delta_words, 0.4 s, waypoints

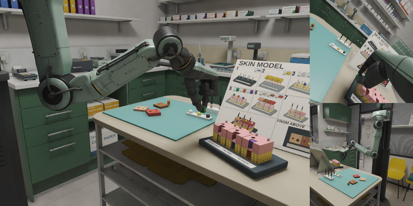R 160 215 755, 19 98 6, 76 -19 62, 0, tips 20 43 148, 22 69 150, 8 54 76, -13 51 68. Base. Camera 347, 0 27 96, 100 -1 0

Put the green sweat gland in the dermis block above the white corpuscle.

R right 44 down 7 near 54 tipnear 1 cw 15 tipright 2t501512496i502489496m500500500r500500500 B500500500
